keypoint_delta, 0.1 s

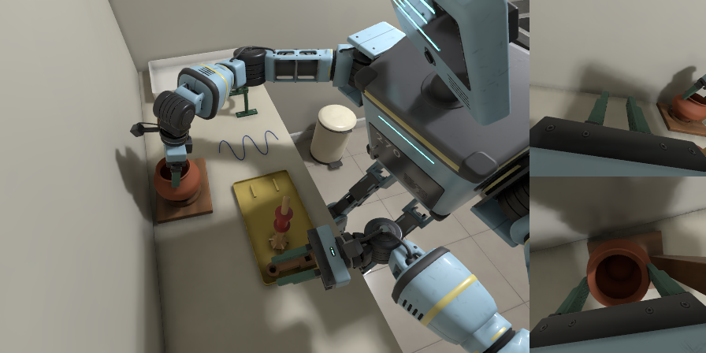R -245 616 457, -25 97 -7, -31 -1 95, 96. L 46 537 152, -95 20 -22, -23 0 97, 32. Base. Camera 765, 2 82 58, 100 -3 0

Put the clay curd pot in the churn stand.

R500507501496500510502500491 L501500500
